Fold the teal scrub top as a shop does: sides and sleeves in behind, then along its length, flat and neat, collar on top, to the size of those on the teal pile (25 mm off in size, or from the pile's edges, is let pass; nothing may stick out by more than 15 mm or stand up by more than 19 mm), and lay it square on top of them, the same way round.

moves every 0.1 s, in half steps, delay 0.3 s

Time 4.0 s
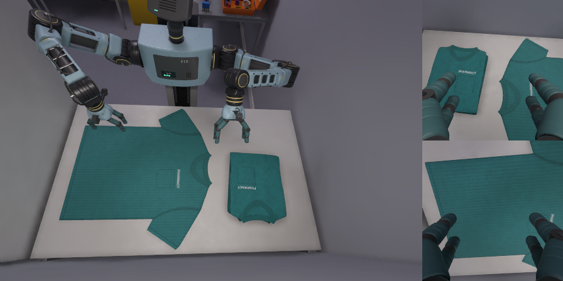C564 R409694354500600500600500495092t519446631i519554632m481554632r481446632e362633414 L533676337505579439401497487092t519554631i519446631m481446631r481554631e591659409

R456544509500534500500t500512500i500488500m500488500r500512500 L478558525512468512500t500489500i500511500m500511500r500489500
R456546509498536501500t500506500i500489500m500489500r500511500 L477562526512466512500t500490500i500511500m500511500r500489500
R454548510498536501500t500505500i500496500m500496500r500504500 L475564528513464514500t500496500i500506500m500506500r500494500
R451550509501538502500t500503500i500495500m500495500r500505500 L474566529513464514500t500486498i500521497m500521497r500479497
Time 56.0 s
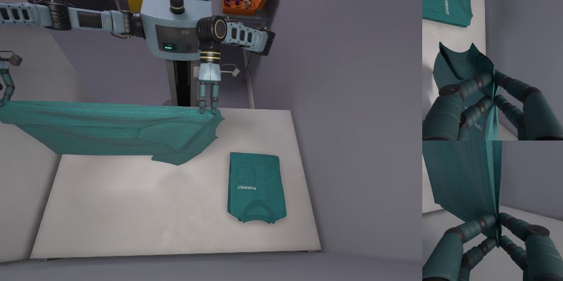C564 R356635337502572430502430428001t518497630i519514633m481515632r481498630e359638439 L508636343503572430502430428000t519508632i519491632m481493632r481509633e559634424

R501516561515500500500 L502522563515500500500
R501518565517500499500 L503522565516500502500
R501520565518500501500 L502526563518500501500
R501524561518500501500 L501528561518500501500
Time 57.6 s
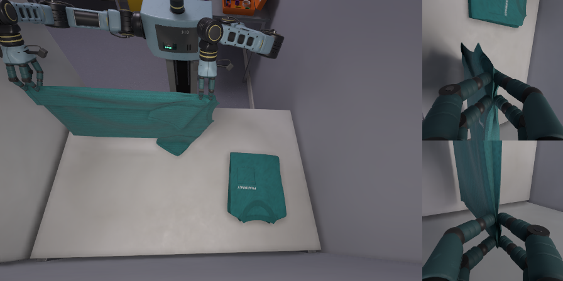C564 R355656369501591458503458409001t518496630i519513633m481515631r481498630e348649455 L507659375502591458503458409000t519507632i519491632m481493632r481509632e570640428

R502516519 L502518519506500499500
hold
hold
hold
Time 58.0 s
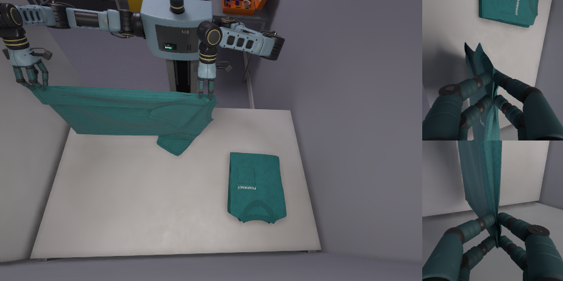C564 R354661373501593463503463407001t518496630i519513633m481515631r481497630e347651457 L507664379501593463503463407000t519507632i519491632m481493632r481509632e571641428

hold
hold
hold
R503496503
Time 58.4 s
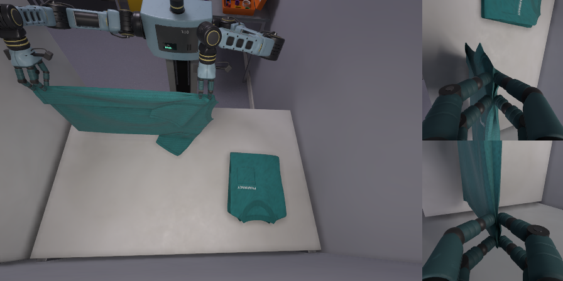C564 R354662373501593464503464407001t518496630i519513633m481515631r481497630e347652457 L507665379502593464503464407000t519507632i519491632m481493632r481509632e571642428

hold
hold
hold
hold
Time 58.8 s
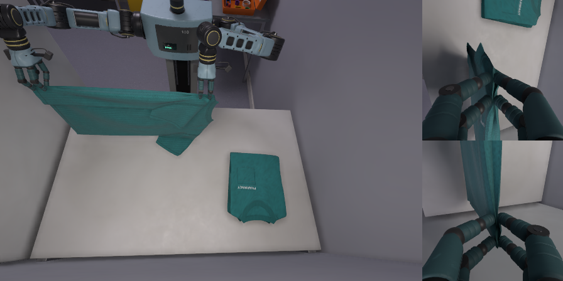C564 R354661373501593464503464407001t518496630i519513633m481515631r481497630e347652457 L507665379502593464503464407000t519507632i519491632m481493632r481509632e571642428

hold
hold
hold
hold
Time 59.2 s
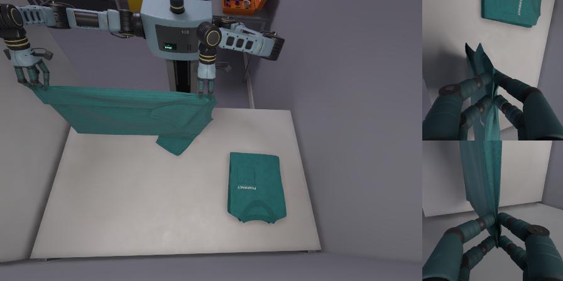C564 R354661373501593464503464407001t518496630i519513633m481515631r481497630e347652457 L507665379502593464503464407000t519507632i519491632m481493632r481509632e571642428

hold
hold
hold
hold
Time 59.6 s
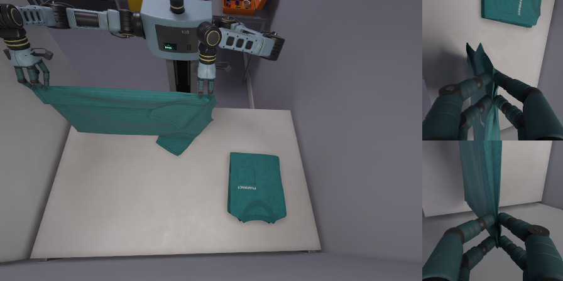C564 R354661373501593464503464407001t518496630i519513633m481515631r481497630e347652457 L507665379502593464503464407000t519507632i519491632m481493632r481509632e571642428

hold
hold
hold
hold
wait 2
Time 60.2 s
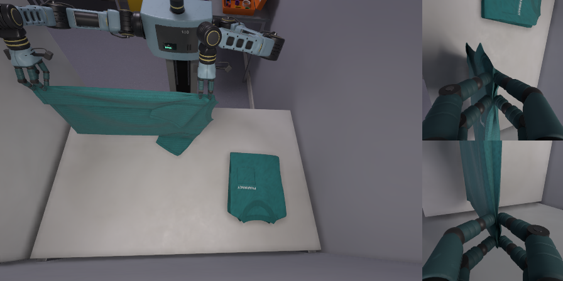C564 R354661373501593464503464407001t518496630i519513633m481515631r481497630e347652457 L507665379502593464503464407000t519507632i519491632m481493632r481509632e571642428

hold
R502500505
R503506512503500501500 L502506510503500501500
R502514519504500500500 L502516519504500500500
R501520528507500501500 L501522528507500501500
